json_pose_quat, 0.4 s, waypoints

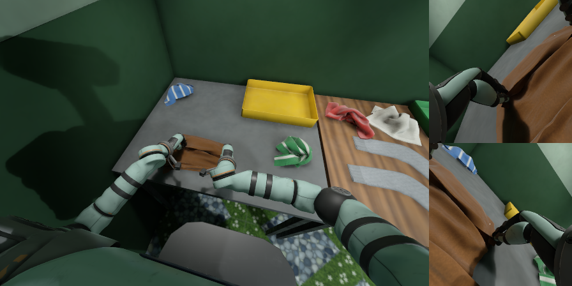R 469 69 806, 37 1 -93, 93 3 37, 0, tips 13 41 104, 19 45 106, 4 36 104. L 473 268 808, 37 -4 -93, -92 10 -37, 0, tips 13 -32 105, 18 -43 106, 3 -37 105. Base. Head 14 49. Camera 120 21 1382, 56 16 -81, 25 -97 -2
{"right": {"position": [0.469, 0.069, 0.806], "rotation": [0.132, 0.684, 0.704, 0.137], "gripper": 0.000, "thumb": [0.013, 0.041, 0.104], "index": [0.019, 0.045, 0.106], "middle": [0.004, 0.036, 0.104]}, "left": {"position": [0.473, 0.268, 0.808], "rotation": [0.125, -0.657, 0.730, -0.141], "gripper": 0.000, "thumb": [0.013, -0.032, 0.105], "index": [0.018, -0.043, 0.106], "middle": [0.003, -0.037, 0.105]}, "base": [0.000, 0.000, 0.000], "head": [0.250, 0.848]}

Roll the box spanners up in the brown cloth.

{"right": {"position": [0.462, 0.069, 0.803], "rotation": [0.131, 0.683, 0.705, 0.137], "thumb": [0.018, 0.072, 0.084], "index": [0.015, 0.020, 0.092], "middle": [0.005, 0.027, 0.097]}, "left": {"position": [0.466, 0.269, 0.805], "thumb": [0.018, -0.067, 0.084], "index": [0.015, -0.019, 0.092], "middle": [0.005, -0.026, 0.098]}, "head": [0.248, 0.848]}
